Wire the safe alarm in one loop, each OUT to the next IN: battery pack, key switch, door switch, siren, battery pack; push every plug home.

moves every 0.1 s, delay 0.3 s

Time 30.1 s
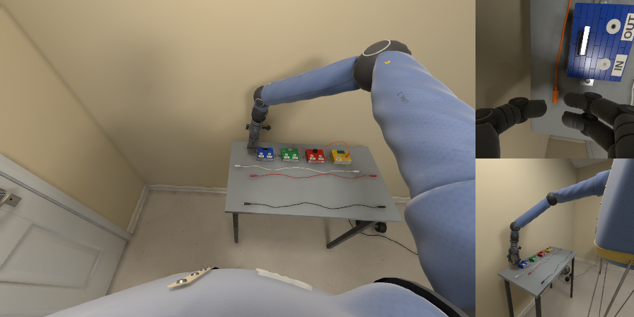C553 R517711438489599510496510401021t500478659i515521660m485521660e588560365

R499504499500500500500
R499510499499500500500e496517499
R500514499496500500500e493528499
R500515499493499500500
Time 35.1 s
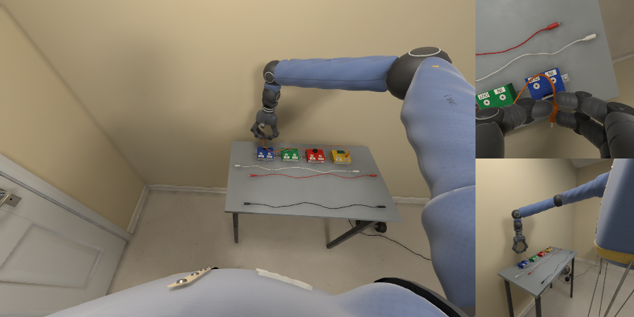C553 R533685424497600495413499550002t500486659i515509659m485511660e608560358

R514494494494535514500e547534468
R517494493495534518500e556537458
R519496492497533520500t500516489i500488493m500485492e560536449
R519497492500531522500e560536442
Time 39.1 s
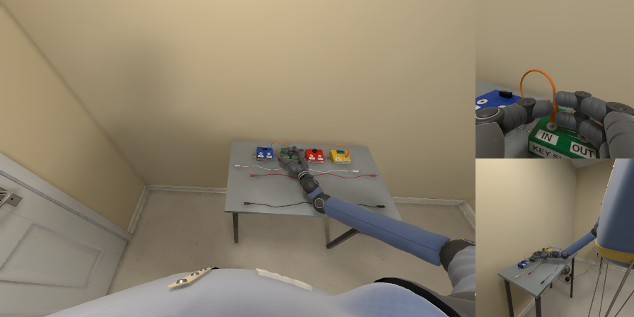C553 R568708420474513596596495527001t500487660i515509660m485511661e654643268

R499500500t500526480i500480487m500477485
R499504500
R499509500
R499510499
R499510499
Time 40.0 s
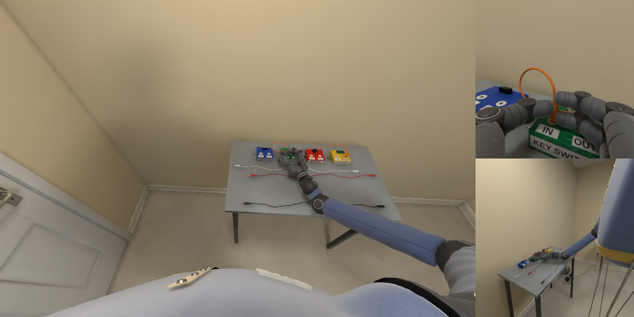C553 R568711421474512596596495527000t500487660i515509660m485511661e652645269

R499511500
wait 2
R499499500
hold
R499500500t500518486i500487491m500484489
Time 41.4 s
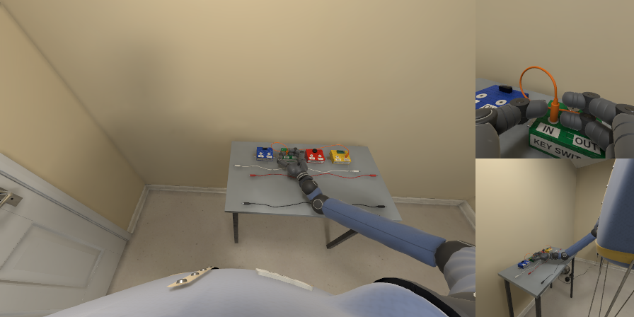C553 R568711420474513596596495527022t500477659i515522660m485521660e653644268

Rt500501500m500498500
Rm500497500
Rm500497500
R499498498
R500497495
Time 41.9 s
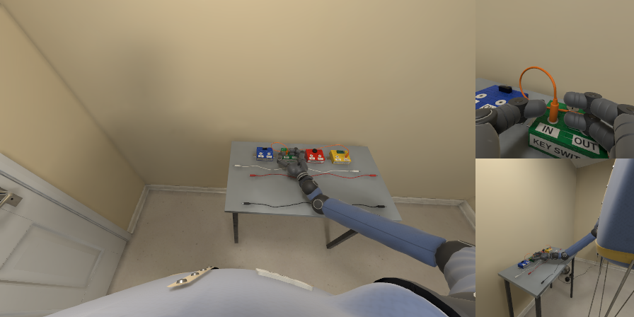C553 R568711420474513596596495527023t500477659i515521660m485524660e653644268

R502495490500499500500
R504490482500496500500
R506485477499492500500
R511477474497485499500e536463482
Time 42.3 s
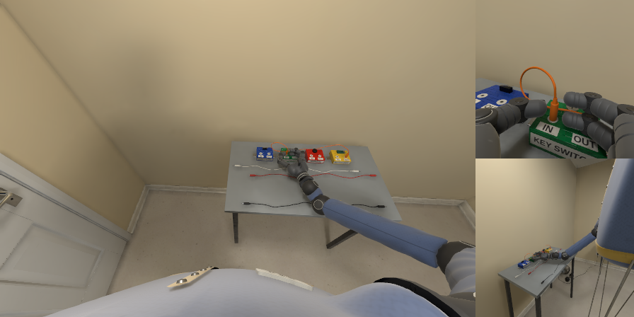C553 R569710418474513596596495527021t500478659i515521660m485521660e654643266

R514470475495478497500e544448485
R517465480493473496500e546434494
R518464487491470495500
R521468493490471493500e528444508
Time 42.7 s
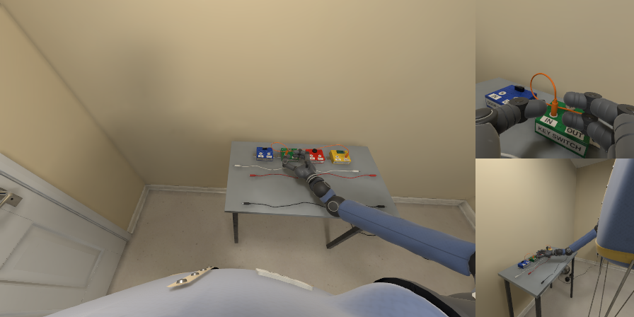C553 R572703410460516590591495541021t500478659i515521660m485521660e663635261

R524473497490473491500e517461509
R527475500490475490500e508473514
R531477503489479488500e503479521
R533480505489481487500t500499500i500501500m500501500e498484529
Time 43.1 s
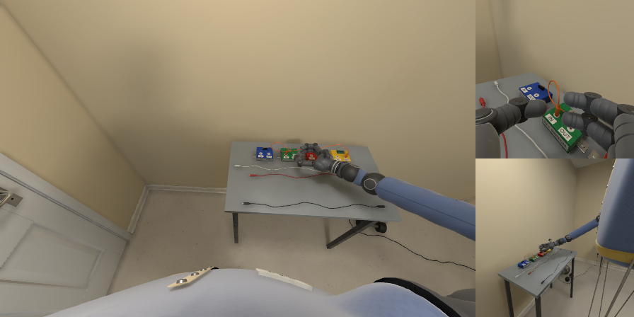C553 R579690404431531565568496574021t500478659i515521660m485521660e679609261

R535483506489484486500t500493500i500507500m500507500e495488534
R534487506490487485500e494484536
R534490505491489484500m500505500e493481537
R537491504491491482500e493478538
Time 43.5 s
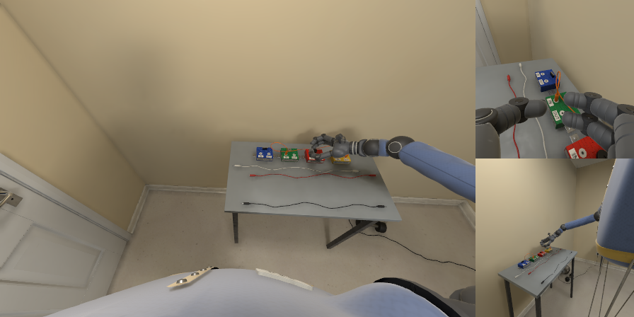C553 R593683405423551538543498590022t500477659i515522660m485522660e681600268

R543494502490493479500e492477538
R550497501489495476500e491475538
R553500498489498475500e491477535
R555504494488501473500e491480529
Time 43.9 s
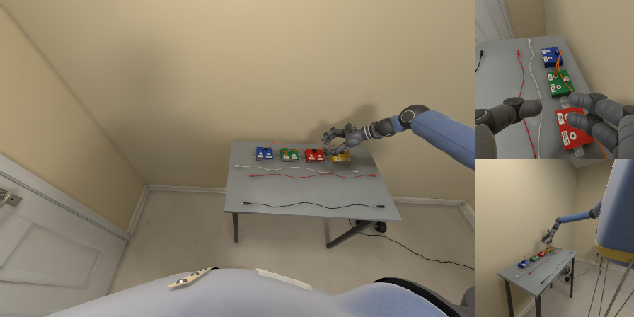C553 R612680406436574518529502596034t500471659i515528660m485528660e679589284

R554508490488503473500
R552513488489504473500
R550520487490505474500e489492524
R545527487490506476500e487493525
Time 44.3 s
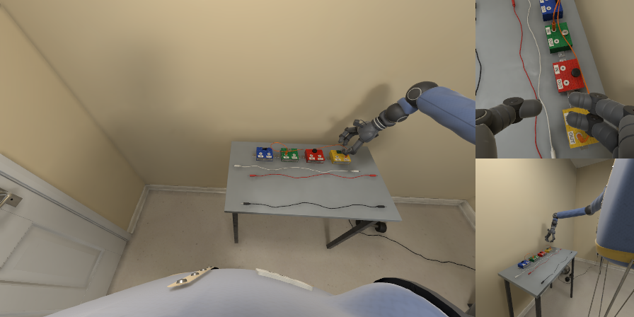C553 R633682405462592507531506595034t500471659i515528660m485528660e677582291

R537534488491506480500e484495529
R529538490493505484500e483496529
R519537494496503489500e484503524
R511533496498501493500
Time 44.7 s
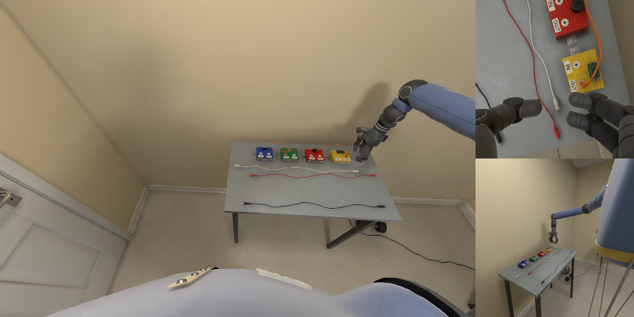C553 R654693399494600495540507591034t500471659i515528660m485528660e674578299

R504526497
R501517498500501498500
R499507499
R498501499
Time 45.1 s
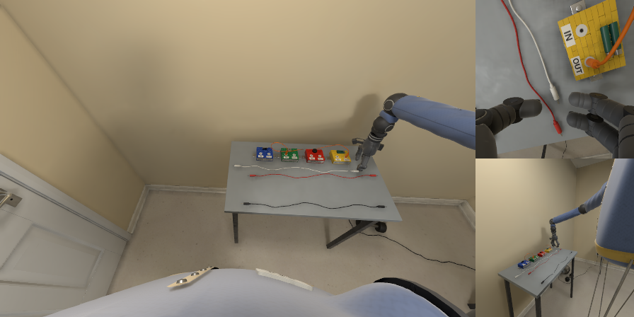C553 R663710396507599488545508589034t500471659i515528660m485528660e667580308

hold
hold
R497502496499500500500
R495507494498500501500
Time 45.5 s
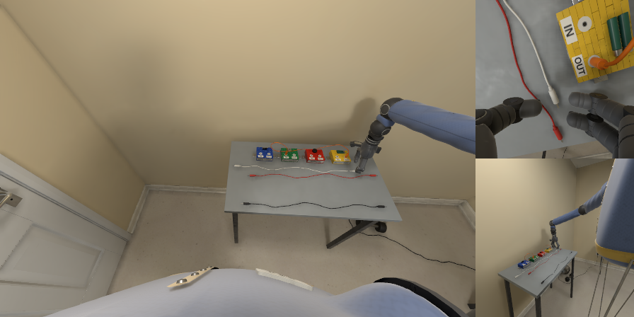C553 R663713396507599488545507589034t500471659i515528660m485528660e667582308

R495511495496500501500
R498513497496501502500
R498514498497501502500
R499512498
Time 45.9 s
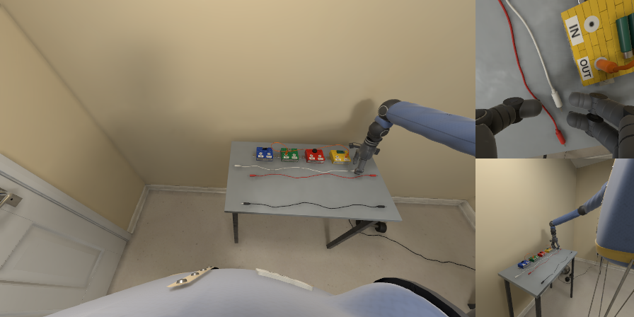C553 R661716395506599485545510589034t500471659i515528660m485528660e665584310

R499508498
R499504499
hold
hold
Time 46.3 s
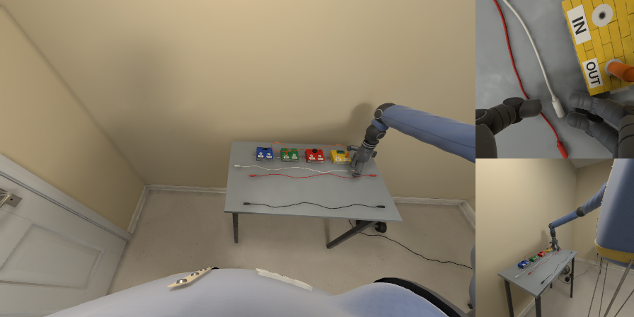C553 R661721394504598482546514588034t500471659i515528660m485528660e662587313

R499499499t500501500i500498500m500498500
hold
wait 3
Rt500499500i500501501m500501500
hold
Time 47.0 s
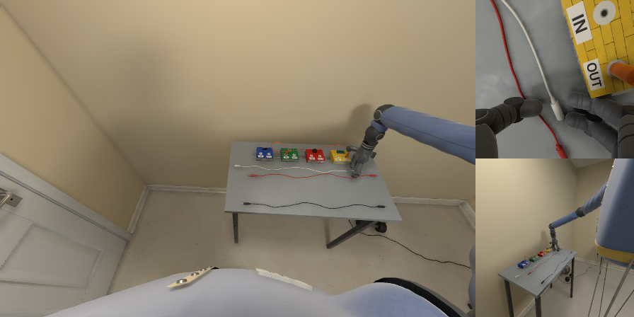C553 R661722394504598483546513588032t500472659i515526660m485526660e661588313

R499499498t500504500i500496501m500496500
Rt500505500m500495500
Rt500505500i500495500m500495500
Rt500504500i500495500m500495500
R499499499i500495500m500495500
Rt500503499i500495500m500495500
Rt500504499i500495500m500495500
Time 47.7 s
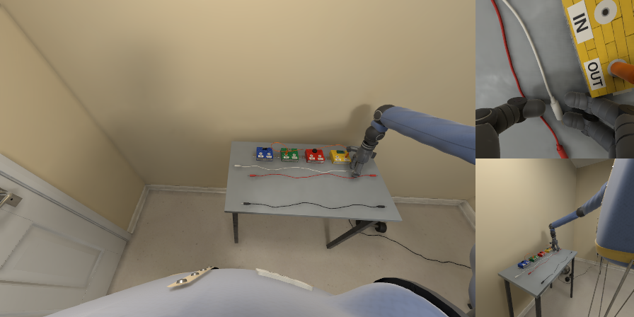C553 R662723394504598483546513588022t500477659i515521660m485521660e662588313

Rt500504500i500496501m500495500
Rt500504500i500496500m500495500
Rt500504500i500495500m500495500
R499499499t500499500i500495500m500495500
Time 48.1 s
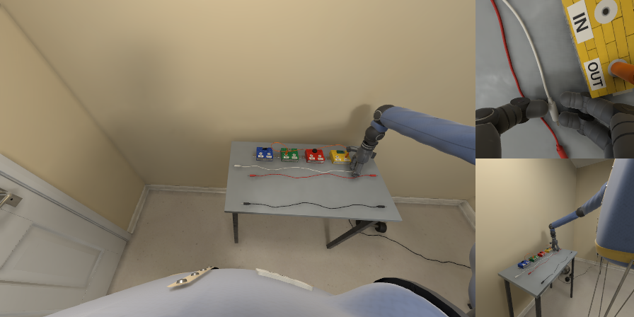C553 R662723394504598482546514588013t500480658i515515660m485516660e661588313

Ri500495500m500495500
R499499499t500501500i500501500m500500499
R499499498t500504498i500500499m500499498
R499499498
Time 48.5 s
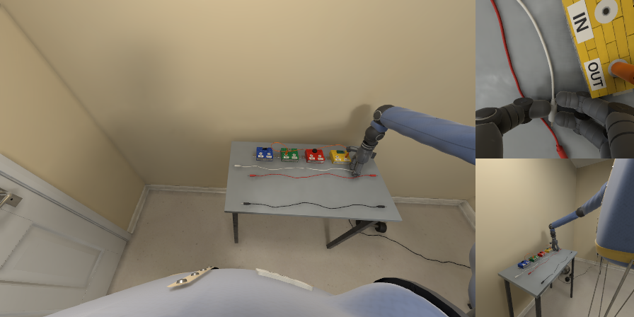C553 R662723394504598482546514588005t500483659i515510660m485510660e661588313

Rt500504499i500499500m500497499
R499499499i500499500
hold
R499500499i500499500
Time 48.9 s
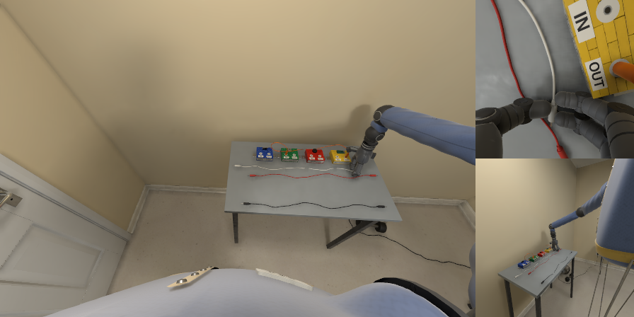C553 R662723394504598482546514588004t500484658i515509659m485511660e661588313

hold
R499499499
hold
hold
hold
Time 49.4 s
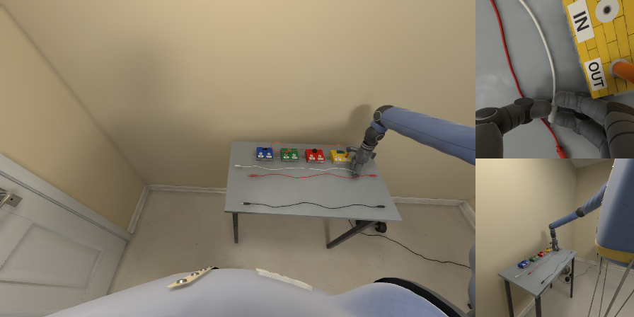C553 R662723394504598483546514588003t500484659i515509659m485511660e661588313

R499495499t500508496i500495498m500492496
R499490498t500509495
R499482499t500509495i500494497m500491496
R498474499t500510495
R496464500501501501500t500510494i500493496m500490495e507477501
R493457500502501503500t500511494e511476495
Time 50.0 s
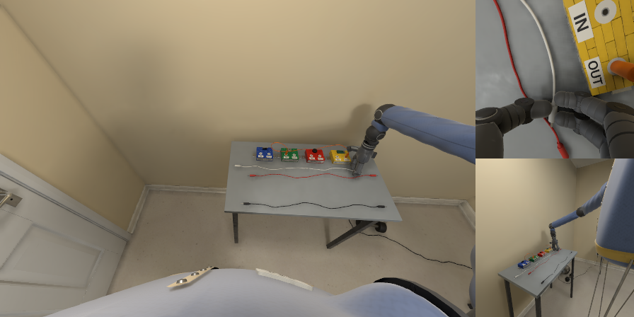C553 R662720394505598482546514588002t500485659i515508659m485511661e663586312

R482453505507503509500m500489494
R471454507512506515500
R461460509517509520500t500512493i500491495m500488494
R454468512520511524500t500513492
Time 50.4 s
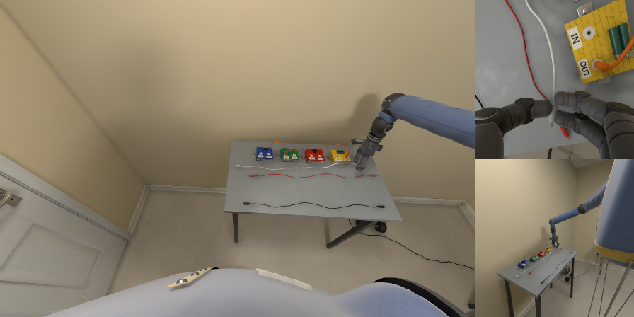C553 R659706395501599486546512588002t500485659i515508660m485511661e667578309

R451475513522512525500m500487493
R450480514523513525500t500514492i500490495e521509445
R450485513523513524500t500514491i500490494m500486492e517509449
R452488512522513522500t500515491i500489494
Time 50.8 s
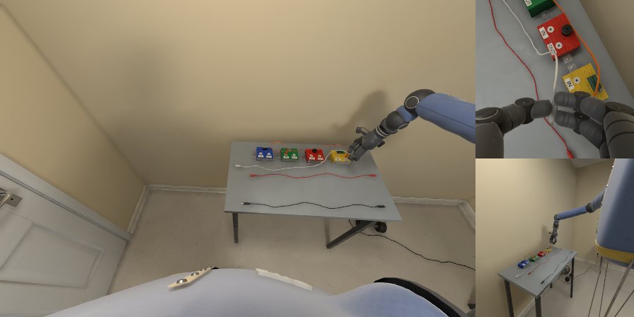C553 R639689402469594516557504582002t500485659i515508660m485511661e682576285

R452492511522514520500
R452496511521516518500t500516490i500489493m500485492
R452500511521517517500
R450505513522518515500t500517489i500488492m500484491
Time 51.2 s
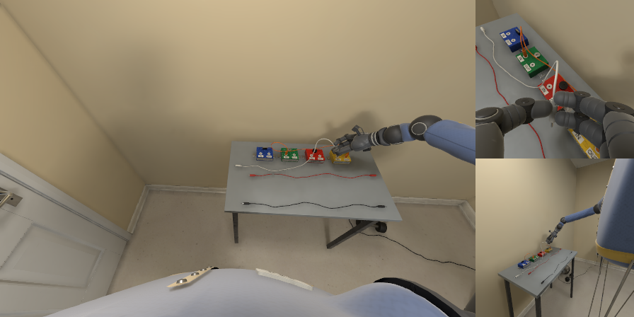C553 R618684408451571550571500570001t500485659i515508660m485511661e687580267

R449510512522520513500e482553500
R450514512521520512500t500518488i500487491m500483490e474562507
R455519511520519509500e465571511
R464525507516516506500e462569510
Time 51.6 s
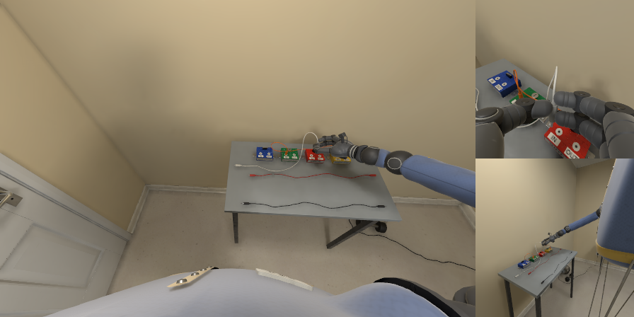C553 R600684414453547575585499553001t500486659i515508660m485511661e685591263

R473529504512512504500t500519487i500486491m500482490e463560508
R483526502508508502500e471544506
R491522500504505501500t500520486i500485490m500481489
R496514499
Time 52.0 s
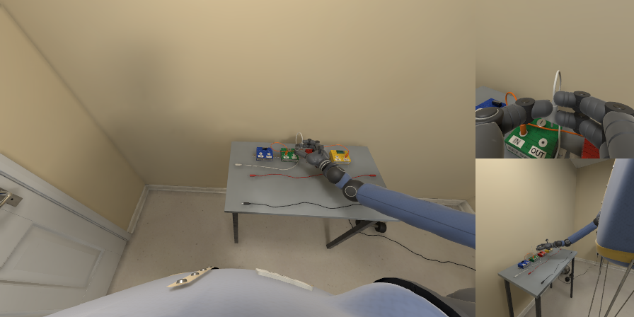C553 R583693419469522593595500532001t500486660i515508660m485511661e673617267

Rt500520487i500485491
hold
hold
hold
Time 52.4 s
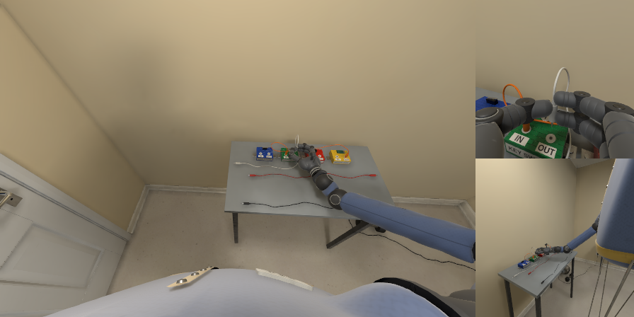C553 R580700420474516595596500526001t500486660i515507660m485511661e665629268

hold
hold
R500503499502500500500
R499508499503500499500
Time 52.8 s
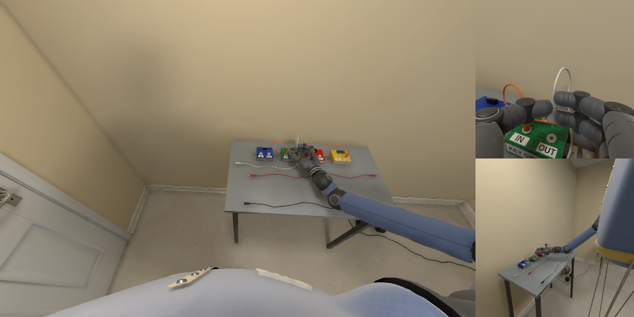C553 R580700420474516595597500526001t500486660i515507661m485511662e665629268

R499510498503500499500
R499509498502500499500
R499506499
R499504500
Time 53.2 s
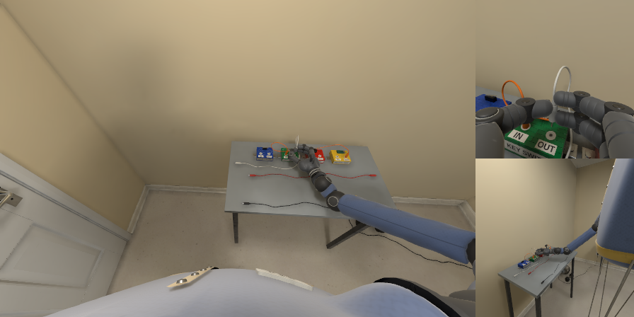C553 R580703420474514596596498526001t500486660i515507661m485511662e663631268

R499504500
R499504499
R499503499
R499503499t500521485i500484489m500480488
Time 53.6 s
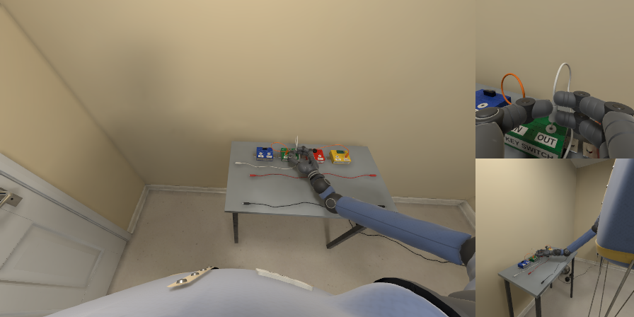C553 R580706420474513596596497526001t500486660i515507661m485511662e661634268

Rt500523483i500482488m500478487
Rt500525481i500480486m500476485
Rt500526479i500479485m500475484
Rt500527479
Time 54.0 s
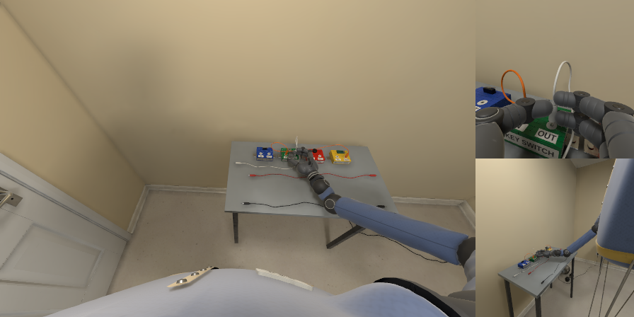C553 R580708420474513596596498526001t500486660i515507661m485511662e661635268

R499501499
R500505499
R500509499
R500510499
R500511498
R499511498
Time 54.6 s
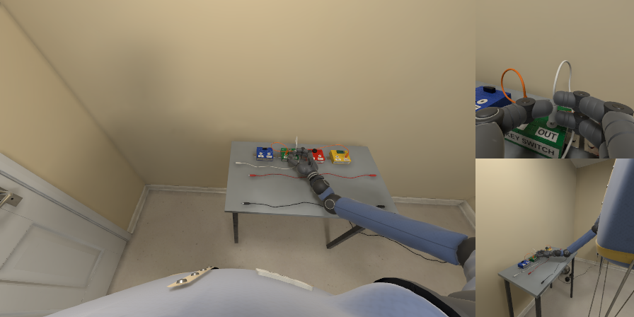C553 R581709420474513596596498526000t500486660i515507661m485510662e660636269

R500510499
R500511499
hold
hold
